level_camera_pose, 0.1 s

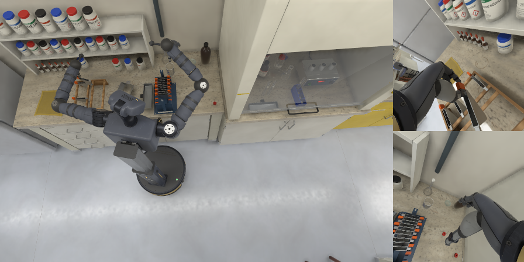R -177 1211 1029, 0 100 0, 18 0 98, 96, tips 15 -12 123, 21 106 124, 4 106 125, -13 107 122, -28 104 102. L -951 1462 1019, 0 100 0, 97 0 -24, 7, tips 15 -31 125, 15 -63 125, 7 -45 65, -10 -42 58, -22 -41 52. Base. Camera 1690, -1 93 36, 100 1 0
R456803507500600500518500598096t500500500i500500500m500500500r500500500l500500500 L262865505500600500597500476007t500500500i500500500m500500500r500500500l500500500 B500500500

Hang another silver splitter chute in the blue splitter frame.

L279865507501600500588499452000t501492498i501506499
